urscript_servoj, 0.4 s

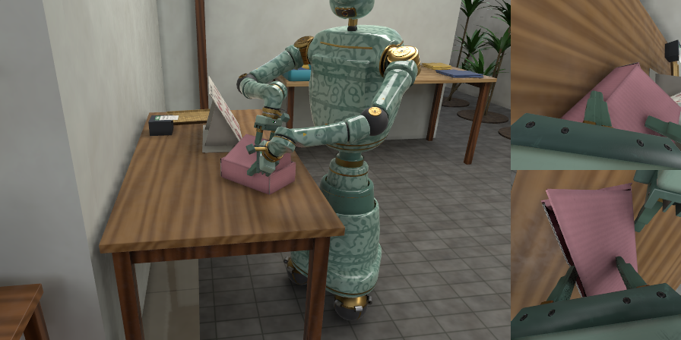R joints 71 20 -78 102 86 -110 12, 484 -36 116, 28 5 -96, 94 17 28, 70. L joints 67 20 -71 61 113 -61 9, 597 29 72, 12 -68 -73, -54 -66 52, 0. Torso joints 326. Base. Camera 1410 1051 641, -58 -71 -40, -78 63 1
servoj([1.2311, 0.3509, -1.3673, 1.7820, 1.4993, -1.9185, 0.2120]) # right
rq_move(92) # right
servoj([1.1611, 0.3495, -1.2417, 1.0566, 1.9761, -1.0718, 0.1655]) # left
rq_move(255) # left
set_torso([0.326])
set_base([0.000, 0.000, 0.0000])

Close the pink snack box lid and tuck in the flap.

servoj([1.2017, 0.3753, -1.3768, 1.8383, 1.4100, -1.8878, 0.2285]) # right
rq_move(95) # right
servoj([1.1598, 0.3447, -1.2415, 1.0494, 1.9795, -1.0760, 0.1606]) # left
set_base([0.000, 0.000, 0.0001])
